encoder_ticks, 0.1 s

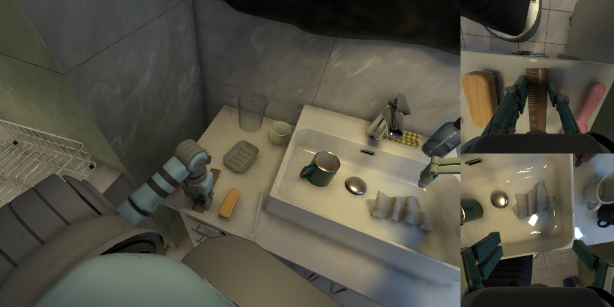R joints 70 0 45 0 -115 0, 552 -212 207, 0 0 -100, 0 -100 0, 120. L joints -2 26 111 27 -107 -153, 292 316 -13, 0 0 -100, -30 95 0, 38. Torso joints 404. Camera 81 45 642, 50 37 -78, 59 -81 0
2842,2048,2563,2047,738,2048,120,2024,2347,3311,2360,834,305,38,404

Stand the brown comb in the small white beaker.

2843,2048,2562,2047,739,2048,120,2024,2353,3318,2371,832,318,34,404
